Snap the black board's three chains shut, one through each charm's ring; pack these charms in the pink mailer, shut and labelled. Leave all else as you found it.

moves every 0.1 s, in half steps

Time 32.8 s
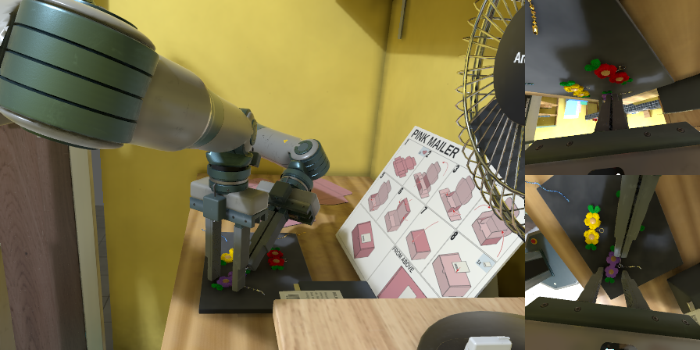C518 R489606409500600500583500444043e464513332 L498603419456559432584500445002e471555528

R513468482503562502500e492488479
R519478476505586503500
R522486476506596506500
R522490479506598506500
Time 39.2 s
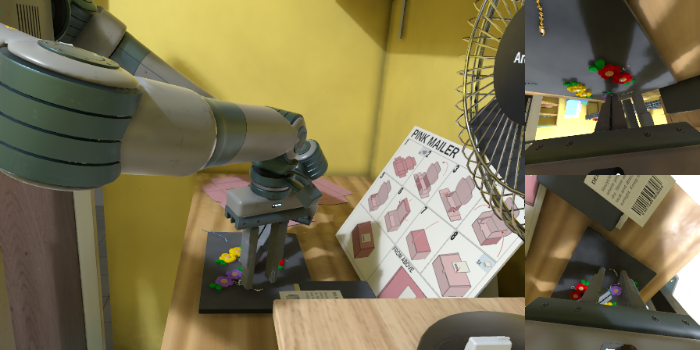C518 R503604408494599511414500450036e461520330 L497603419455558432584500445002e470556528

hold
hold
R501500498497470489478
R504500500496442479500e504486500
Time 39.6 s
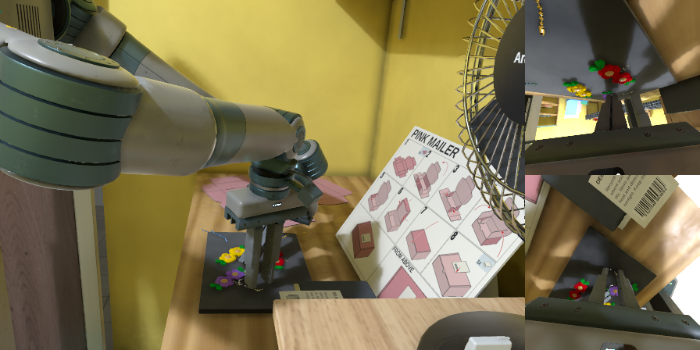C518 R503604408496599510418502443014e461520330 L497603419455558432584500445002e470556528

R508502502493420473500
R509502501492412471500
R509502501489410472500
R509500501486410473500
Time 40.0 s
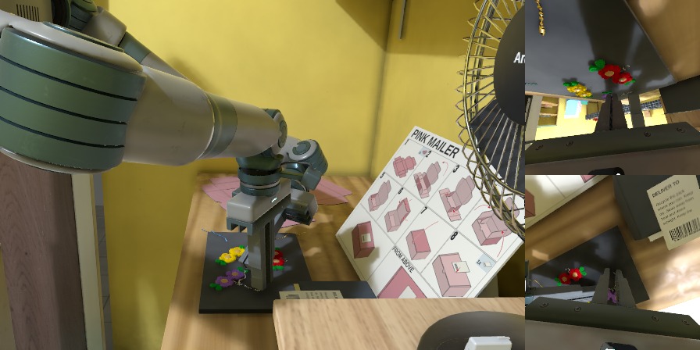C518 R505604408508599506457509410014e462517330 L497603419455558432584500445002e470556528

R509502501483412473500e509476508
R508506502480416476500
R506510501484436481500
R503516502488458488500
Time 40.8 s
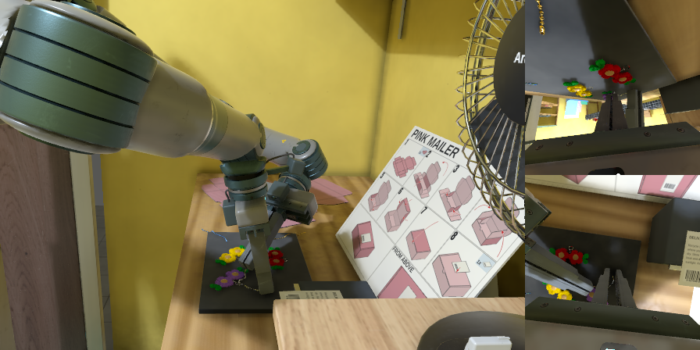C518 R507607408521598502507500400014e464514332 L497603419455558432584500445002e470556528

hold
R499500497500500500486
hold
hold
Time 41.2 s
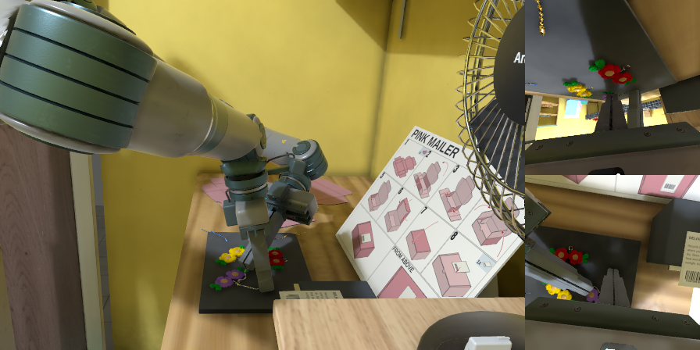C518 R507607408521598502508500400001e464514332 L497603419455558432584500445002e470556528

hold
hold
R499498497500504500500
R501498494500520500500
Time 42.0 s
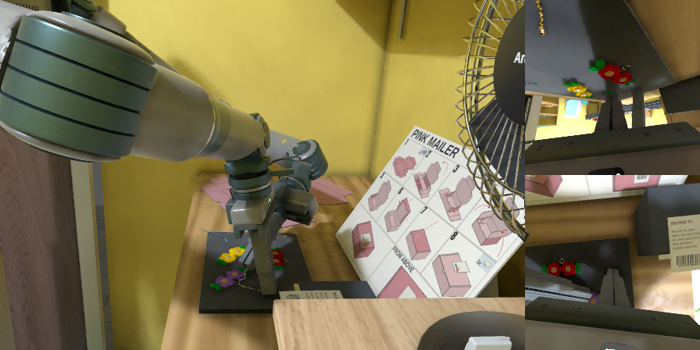C518 R508607405520598496480500402001e463515333 L497603419455558432584500445002e470556528

R507498481500556500500e504508512
R507498481501556498500
R504498482500554500500
R504498486500538500500
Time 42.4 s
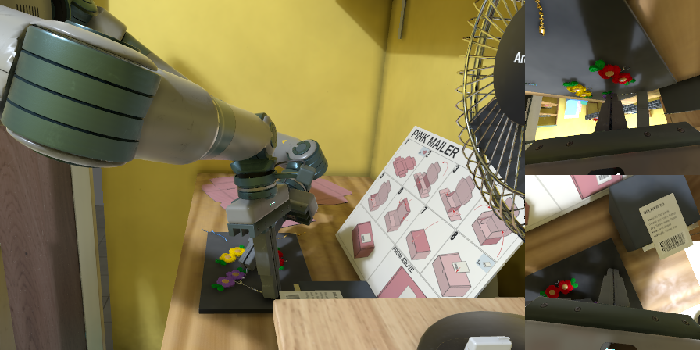C518 R509607402518598491453501412001e464517334 L497603419455558432584500445002e470556528

hold
hold
hold
hold
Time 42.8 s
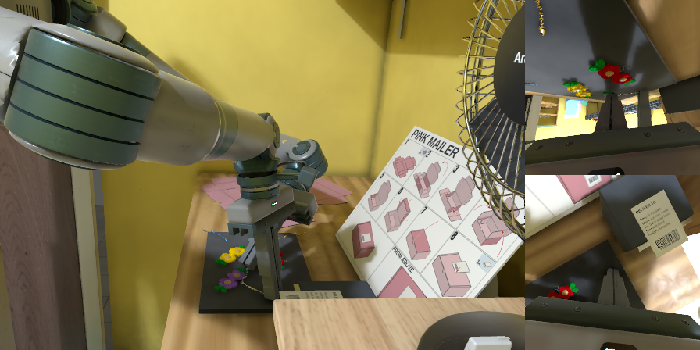C518 R510607401517598489445500416001e464517334 L497603419455558432584500445002e470556528

R498498499498500499513
hold
hold
hold
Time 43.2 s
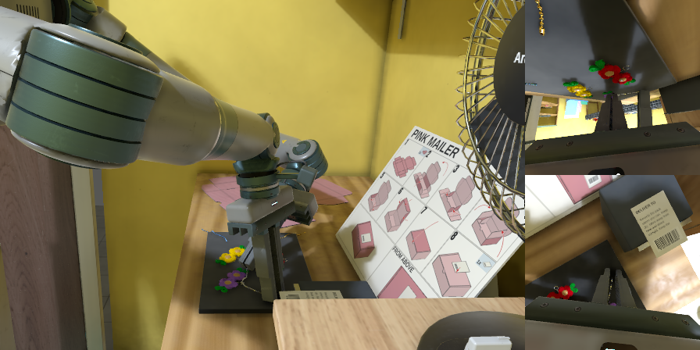C518 R510607401518598488445500416014e464517335 L497603419455558432584500445002e470556528

R497500501502500501500
R491500504511500513500
R487498506520500529500
R482496510527500540500
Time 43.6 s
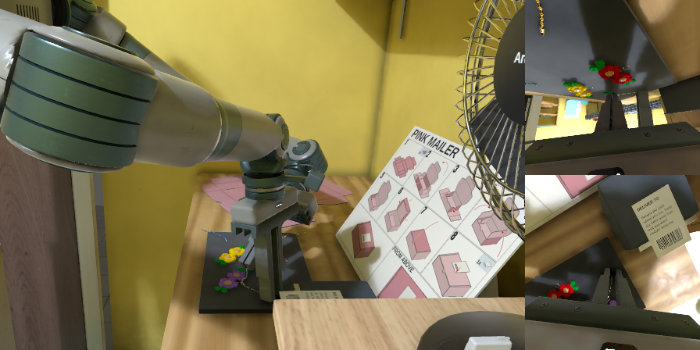C518 R508607402508600495445500416014e463518334 L497603419455558432584500445002e470556528

R481494512530500544500
R477500514522500532500
R477504514
R479506511505500508500
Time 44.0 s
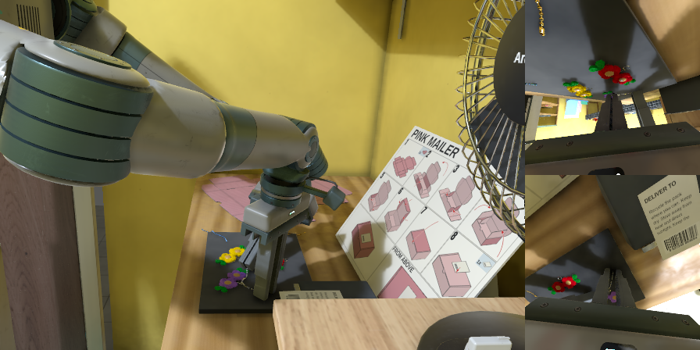C518 R505607404491599506445500416014e462520333 L497603419455558432584500445002e470556529

R487504506
hold
hold
hold
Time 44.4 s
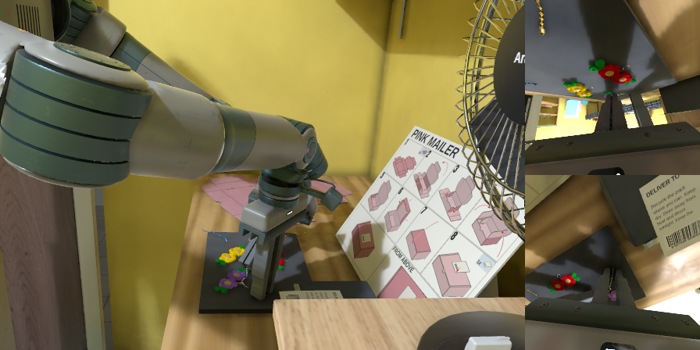C518 R504607405490599507445500416014e462521333 L497603419455558432584500445002e470556529

hold
R497498501
R496496500
R496498500
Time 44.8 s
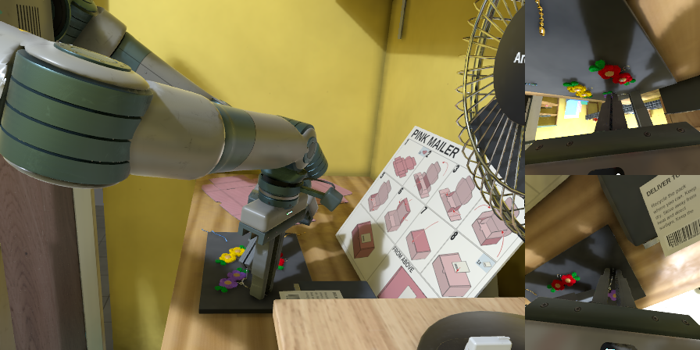C518 R504607405490599507445500416014e462521333 L497603419455558432584500445002e470556528

R498502499
hold
hold
hold
hold
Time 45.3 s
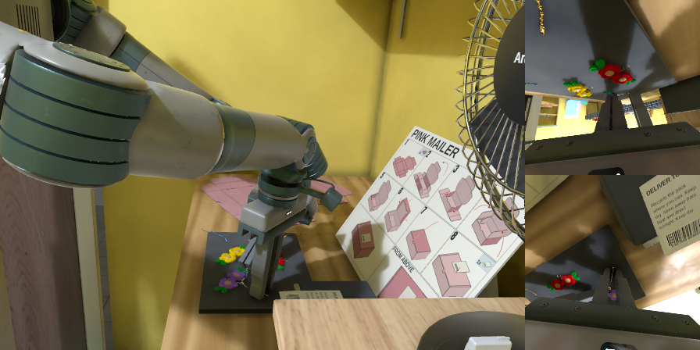C518 R504607405490599507445500416014e462521333 L497603419456558432584500445002e470556528

R498502499500500500497
hold
R498500499501500498497
hold
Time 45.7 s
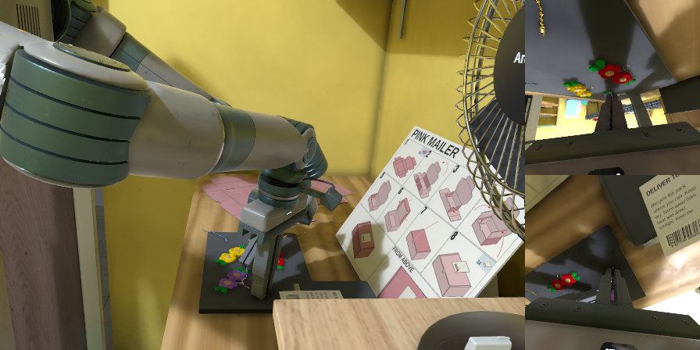C518 R504607405490599507445500416007e462521333 L497603419455558432584500445002e470556528

R498500499500500500497
hold
hold
hold
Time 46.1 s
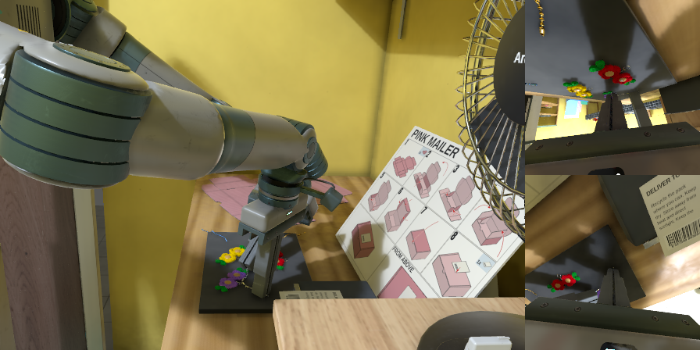C518 R504607405490599507445500416002e462521333 L497603419455558432584500445002e470556528

hold
hold
R497498501510468492500 L498500496495512485500
R495496501518434485500 L497498493492522471500
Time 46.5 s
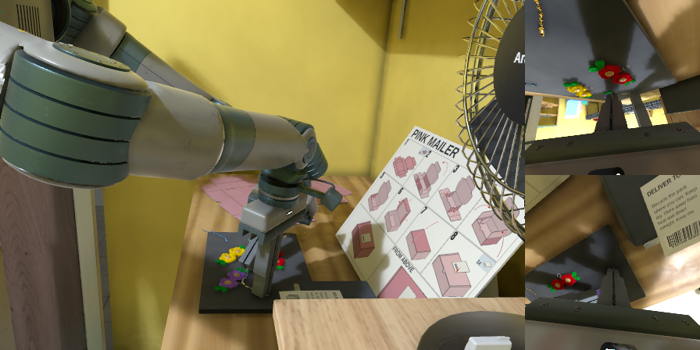C518 R504607405490599507446500416002e462521332 L497603419455558432583500445002e470556528

R493494503525410478500 L495496490487530459500
R493492503526404473500e474500454 L496496488486534454500
R493490503525402471500e475500457 L495494490483536455500
R493490503521402469500e474500458 L494494491483538455500
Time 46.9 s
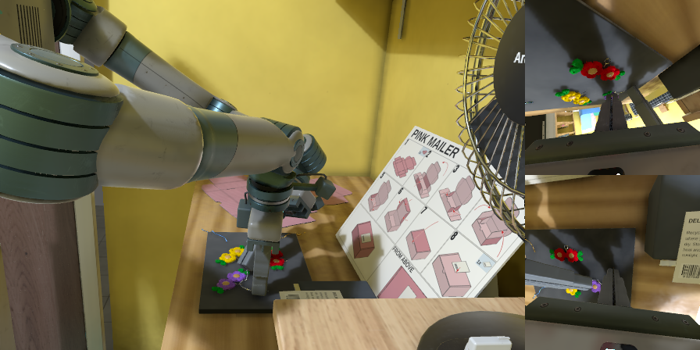C518 R503606405497598518501518402002e458521325 L496603418458564436568475431002e471555528

R495490504521402466500e470504456 L494496491483538455500
R495490504520404463500e471506459 L494496491482540456500
R495490504518404459500e470508461 L496498491482540456500
R493490503517406457500e468506460 L496496491482540456500
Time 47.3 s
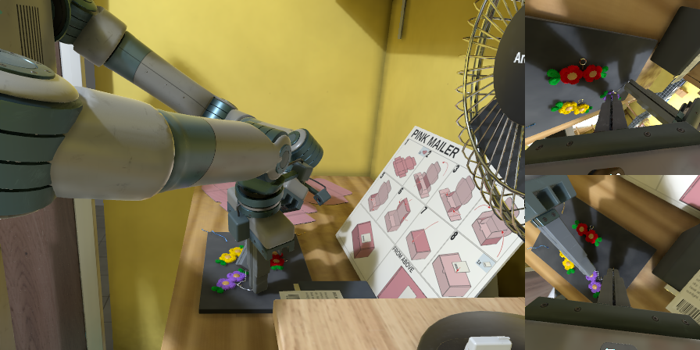C518 R503605406504595530557522421002e453521317 L495602416461568438541453422002e472555527

R493492503515406453500 L494498491483540455500
R493492503513408452500 L494498491482542456500
R495490504511408448500 L494498491484542457500
R495490504510410445500 L495498492484542457500
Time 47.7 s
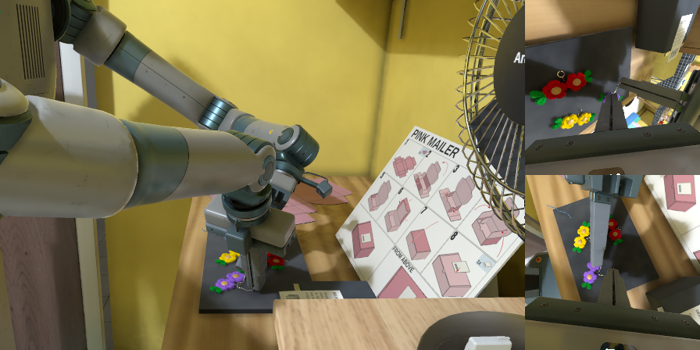C518 R502604406510591540591508458002e447522311 L495602415464571440512439421002e472554526

R495490504508412441500 L495498492484544457500
R493492503506414440500e471504471 L495498492484544457500
R494490506503416437500 L495498490484544457500
R495490504503418434500 L495498490485544458500
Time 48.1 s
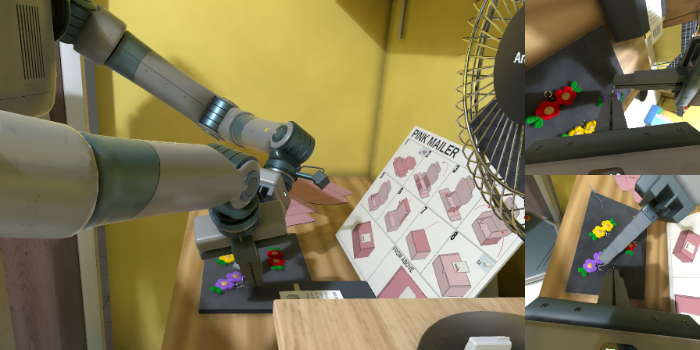C518 R502602407517584552595472514002e442523306 L494602413467575442472434431002e473554525

R494490506501420433500 L494498491485546458500
R493490503500426434500 L494498491486544461500
R493494503499446452500 L496498495492532471500
L497498498495516485500
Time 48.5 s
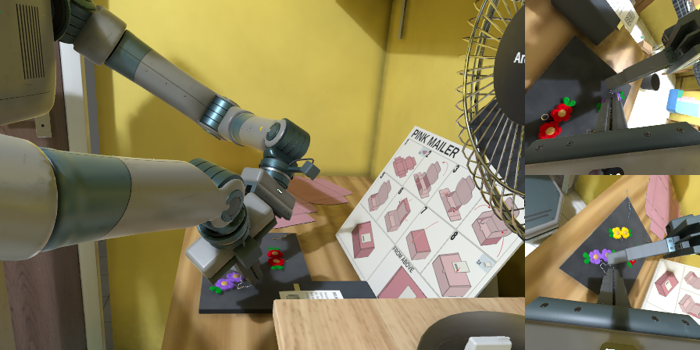C518 R501601407523576560565442549002e437525301 L494602412470577444442439446002e473553524

hold
R499498502
R499498502501500498500
hold
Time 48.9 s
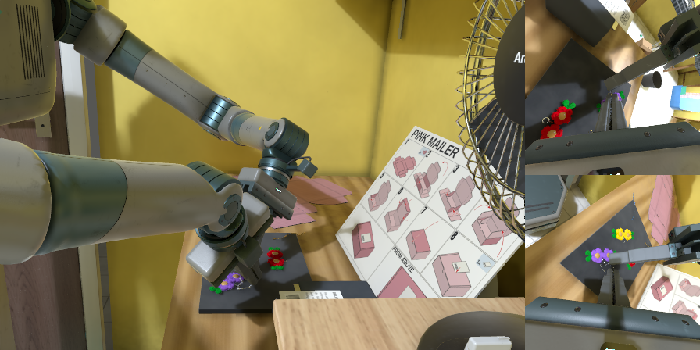C518 R501601408523576561560440552002e437525301 L494602412470577444440439448002e473553525

hold
hold
hold
hold
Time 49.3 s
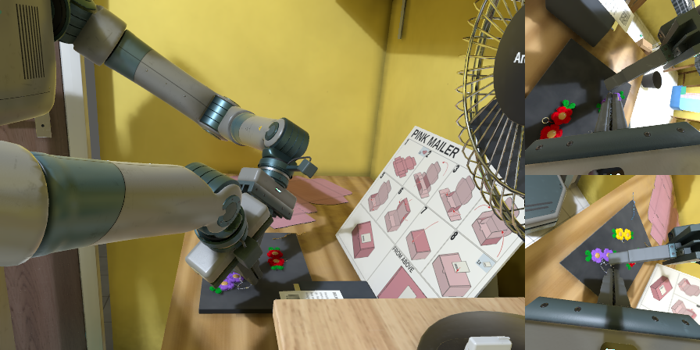C518 R501601408523575562560439552002e436525301 L494602412470577444440439448002e473553525

R498498503 L501500503
hold
hold
R498498503
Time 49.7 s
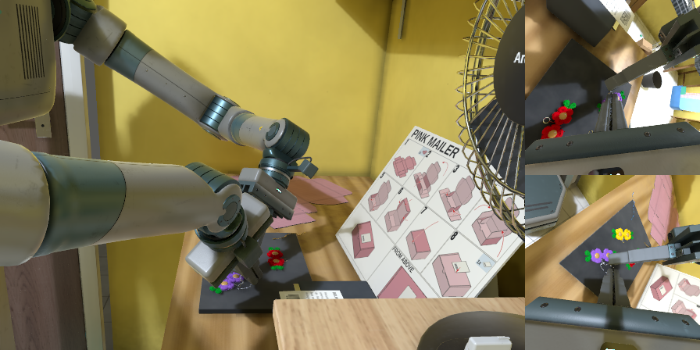C518 R501601408523575562560439552002e437525301 L494602412470577444440439448002e473553525

hold
L497498501
hold
hold
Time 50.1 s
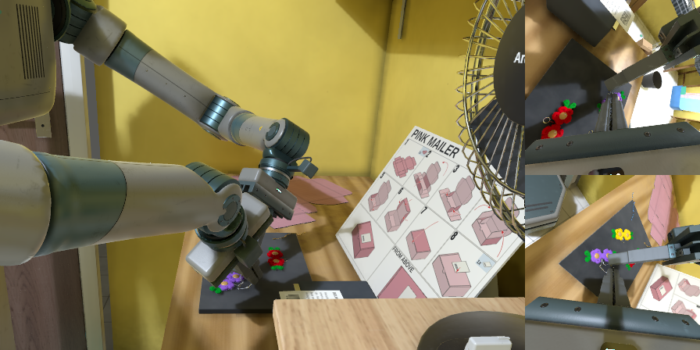C518 R501601408523575562560439552002e437525301 L494602412470577444440439448002e473553525

hold
hold
R497498501495500492500 L499496502503500507500
R496498502491500488500 L497496501509500512500
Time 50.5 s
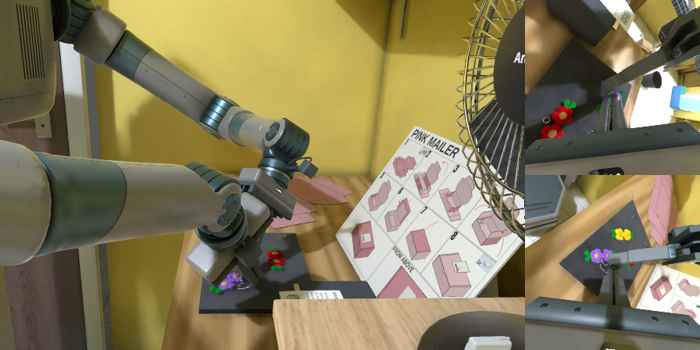C518 R501601408524575561560439552002e437525301 L494602412470577444440439448002e474553524

R495498501488500481500 L497496501512500519500
R496496502487500478500 L497496501514500520500
R496496502487500478500 L499494502514500520500
R496496502486500480500 L497494501512500519500
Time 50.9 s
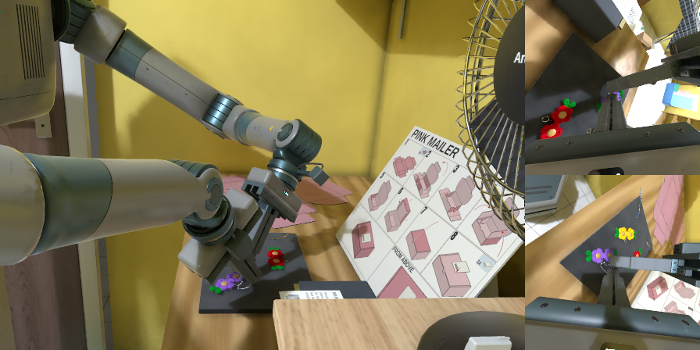C518 R500601408532576556553436556002e435527301 L494602412461577450447437443002e476551519

R496498502490500485500 L497496501508500514500
R493500503 L497498501
R493502503
R496502500
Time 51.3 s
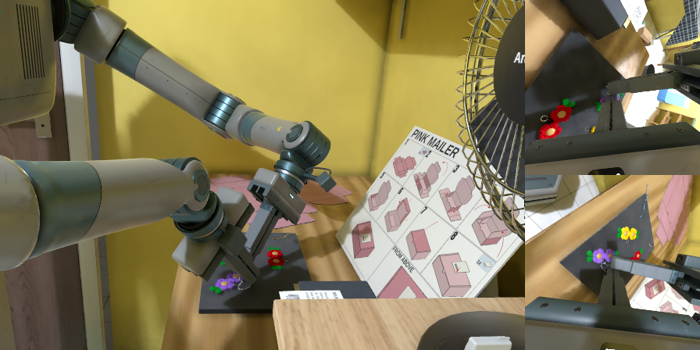C518 R500601408537576553548435559002e434529301 L493602412456576453451436441002e478550516

R494502499
R495502497
hold
R497500501
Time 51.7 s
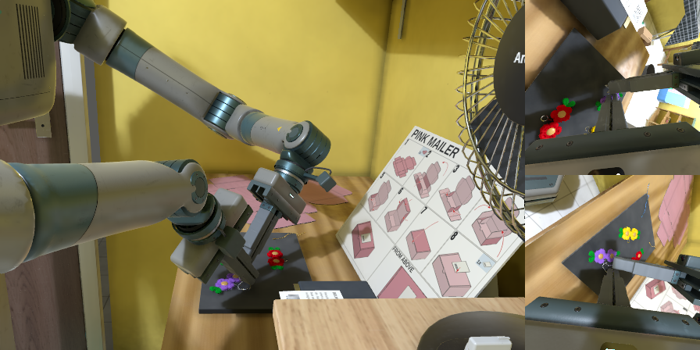C518 R500602408538576553548435559002e434529301 L494602412456576453451436441002e478550516

R499498502 L499498502
R502498501
R502496501
R503496499
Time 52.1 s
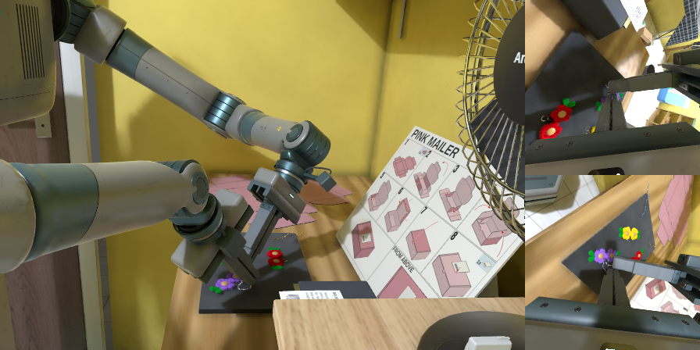C518 R500602408537576553548435559002e434529301 L494602412456576453451436441002e478550516

R502496501e508490502
R502496501
hold
hold
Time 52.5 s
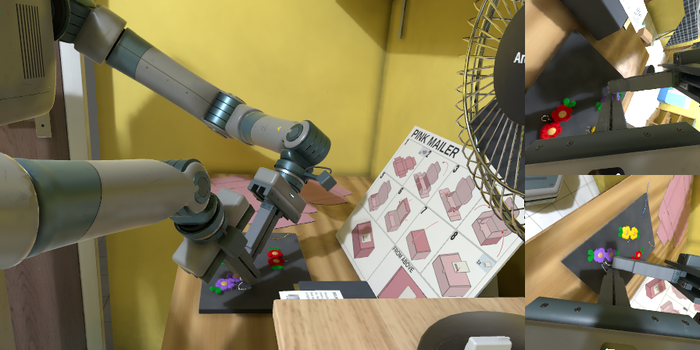C518 R500601408537576553548436559002e435528301 L494601412457576452451436441002e478550516

hold
R499496502500500500511
hold
R499498502
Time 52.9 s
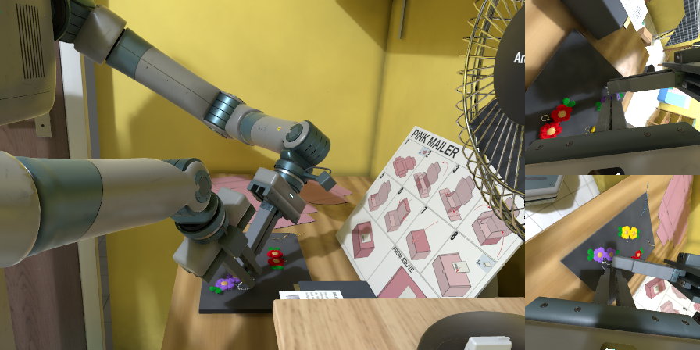C518 R500601408537576553548436559013e435528301 L494602412456576453451436441002e478550516

hold
R498498499
R497486489
R498476476 L499496502503500499500
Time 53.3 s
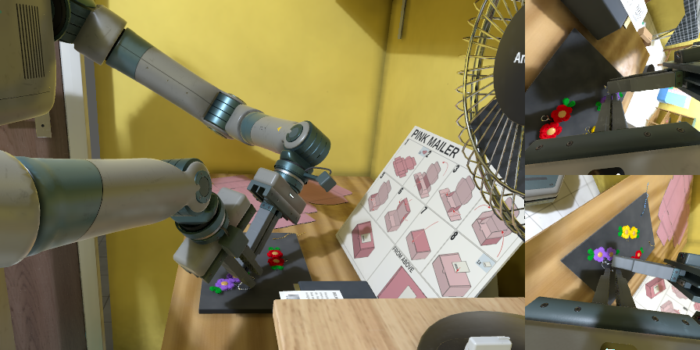C518 R500601407537576553548436559013e435527300 L494602412456576453451436441002e478550516

R496472456 L502492501516500493500
R494476440 L505488499531500488500
R491480434 L510488495541498483500
R489482433 L513492489546498481500
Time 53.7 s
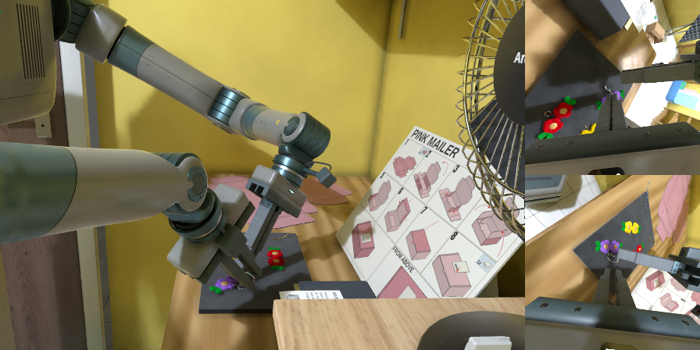C518 R500597399537576553549436559013e430522295 L495601412460584463448447433002e481545512

R488482434 L516498489547496480500
R490480435 L516502489547496480500
R488482434e462462465 L516506489546496479500
R490480435 L514510488546498479500
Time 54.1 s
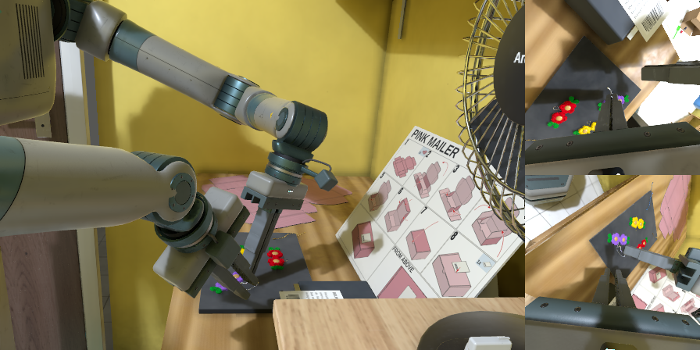C518 R498594387537576553548436559013e423517288 L497601410471595487445473421002e487537498

R493482438 L512522491543498479500
R495486443 L509530494540498480500
R498490461 L504526498527498486500
L503514499
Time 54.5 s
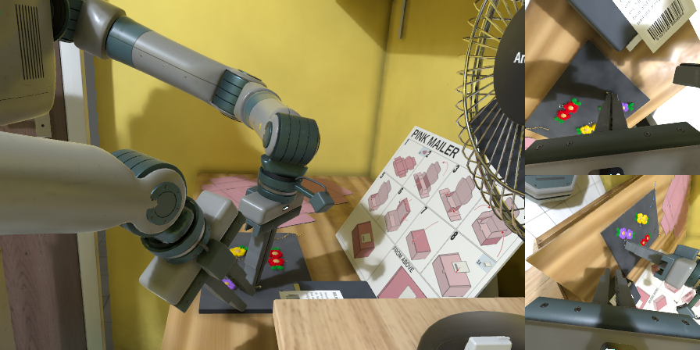C518 R498592377537576553548435559013e417512284 L499606408481598510445498417002e488533483

hold
hold
hold
hold
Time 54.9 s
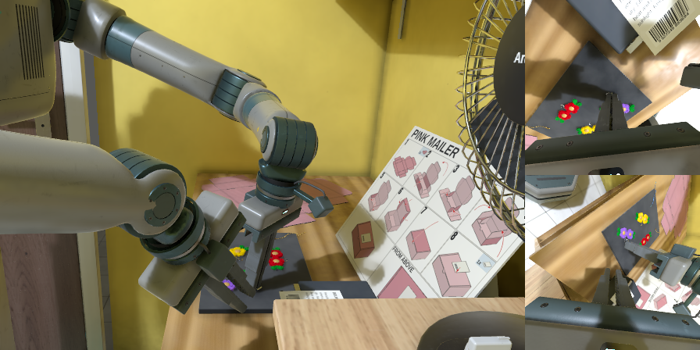C518 R498592376537576553548436559013e416512284 L500606408483598511445500416002e487533482

hold
hold
hold
hold
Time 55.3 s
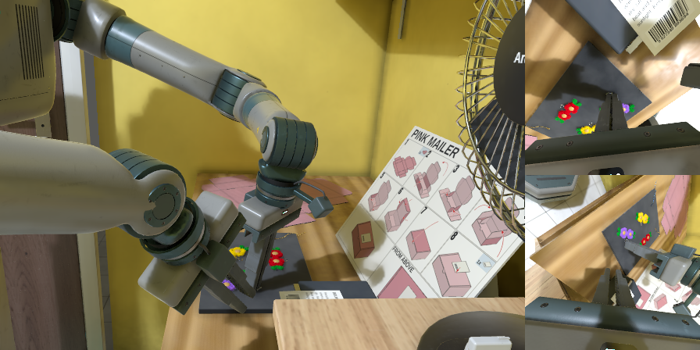C518 R498592376537576553548436559013e416512284 L500606408483598511445500417002e487533482

hold
hold
hold
hold
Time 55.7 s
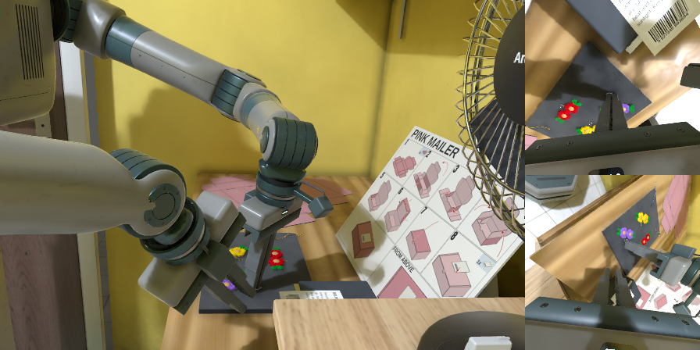C518 R498592376537576553548436559013e416512284 L500606408483598511445500417002e487533482

hold
hold
L498498503500500500511
hold
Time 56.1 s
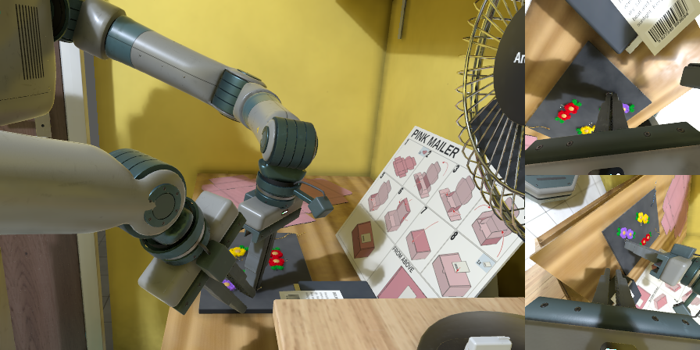C518 R498592376537576553548436559013e416512284 L500606408483598511445500417013e487533482

hold
L500482500
L504464498
L505460496
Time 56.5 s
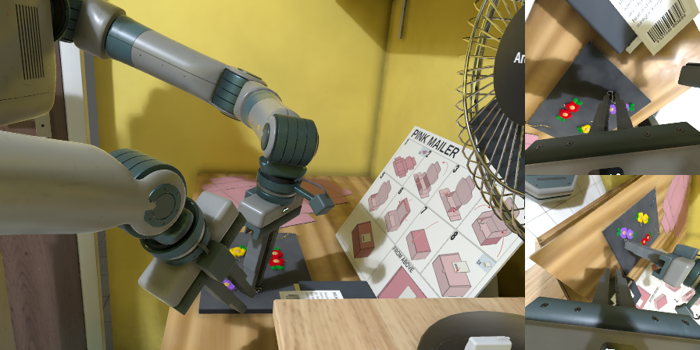C518 R498592376537576553548436559013e416512284 L500604408483598511445500417013e488532482

L501472498
hold
L499494502
hold
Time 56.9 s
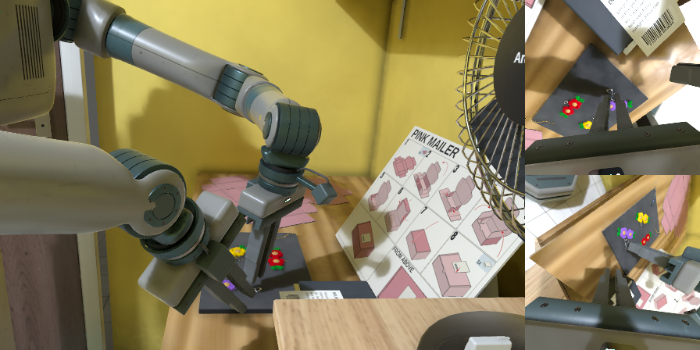C518 R498592376537576553548436559013e416512284 L500601407482598511445500417013e489530481

hold
R493502531500516516535 L495482544498510499500
R486506557497534531500 L490466585499520497500
R483508586496550545500 L486452623498528499500
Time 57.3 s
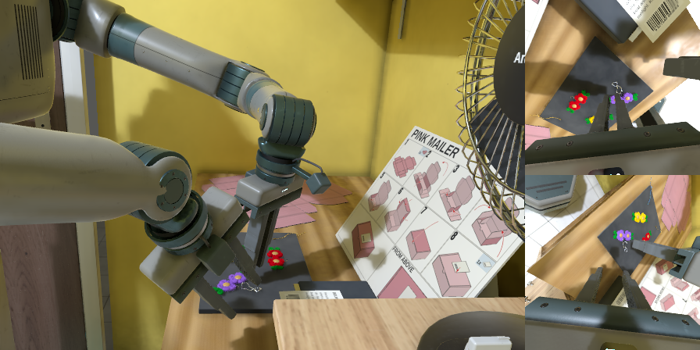C518 R496593381534580549561442553048e420513286 L500598415484598512440500420013e490529487

R482508595494558548500 L483448640498532499500
R481508596491562549500e607518582 L481446643500534500500e508454633
R481510594490564548500e612516594 L480444645500534500500e502438635
R481510594489566545500e611518607 L478444644502534501500
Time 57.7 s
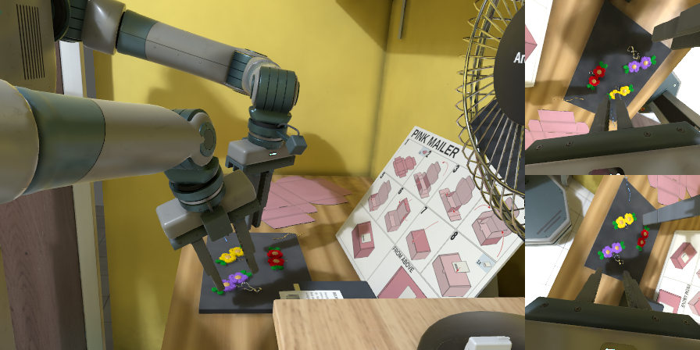C518 R494595397524591534590465528048e437516298 L497589438488598514425501434013e491522510

R480510595487568541500e607518617 L479444646501534503500
R479510597486568538500e602516625 L479444646502534504500
R479508597483570536500e595518633 L479444646503534502500
R480510595480570532500e586518639 L480444645503536502500e462436624
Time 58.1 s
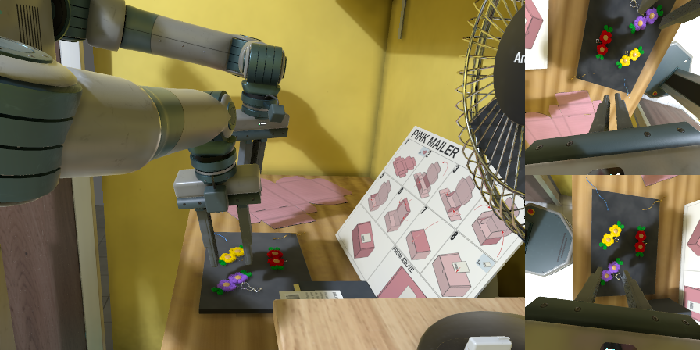C518 R491597413513597519599488491048e454519318 L494580462491598516414501450013e488514532

R480510595480572530500 L480444645503536502500e455426625
R480510595477572526500 L480442645503534502500e445434621
R480510591477570523500 L479444639503532502500e437448616
R483506567481550516500 L484460600503524502500
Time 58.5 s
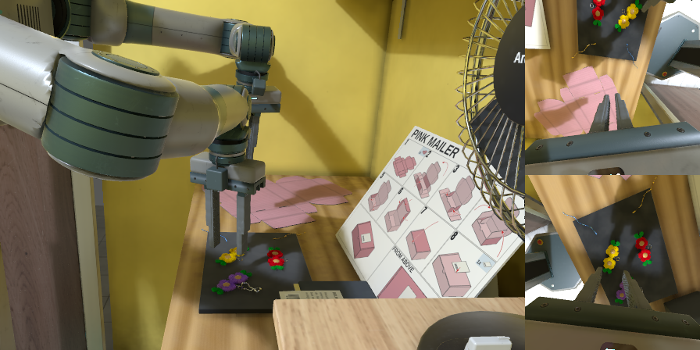C518 R488599427503600505590499457048e466522342 L492572484494598519406501466013e479503554

R490502536489528507500 L488476554
hold
hold
hold
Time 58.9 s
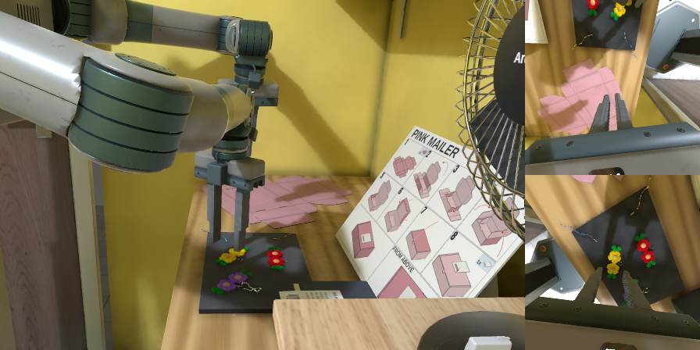C518 R487599432500600499584500446048e468523350 L491569490494598520404500471013e475500559

hold
hold
R497520501502500501500
R499540497 L498498499
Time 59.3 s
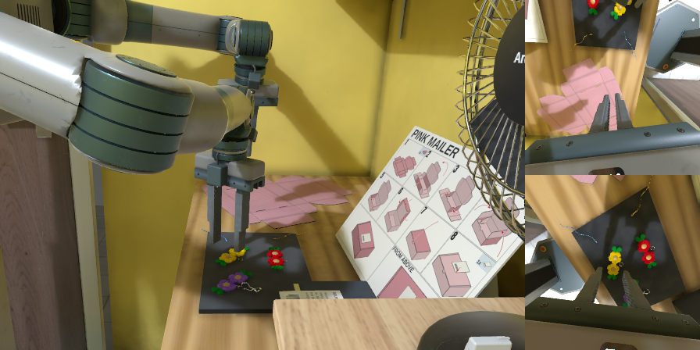C518 R487601432500600500584500446048e468523350 L491569491494598520404500471013e475500559

R498552496
R499544497
R498528499
hold
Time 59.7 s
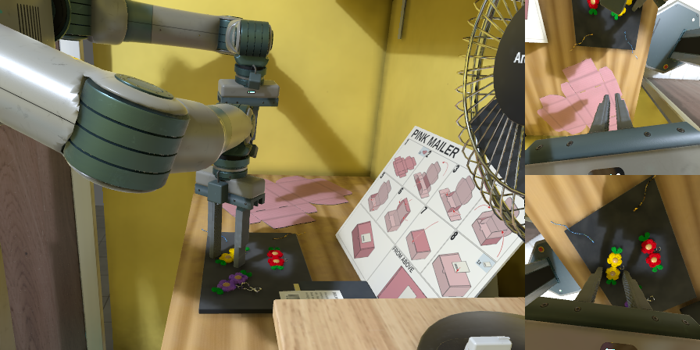C518 R487607432499600500584501446048e467528351 L491569491494598520404500471013e475500559

hold
hold
hold
R498500499500500500497
R498498499
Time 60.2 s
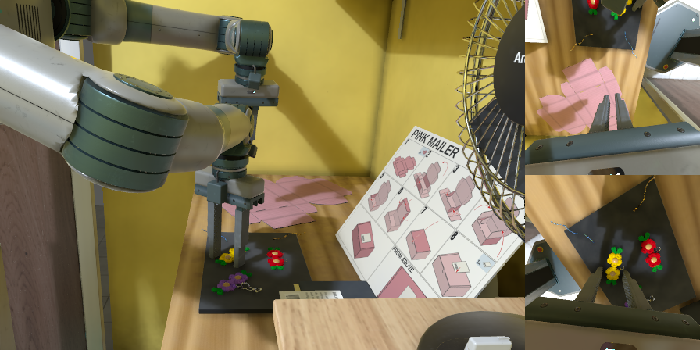C518 R487607432500600500584500446046e467528351 L491569491494598520404500471013e475500559

hold
R497498498502500501497
hold
R497498498500500500497 L497498498
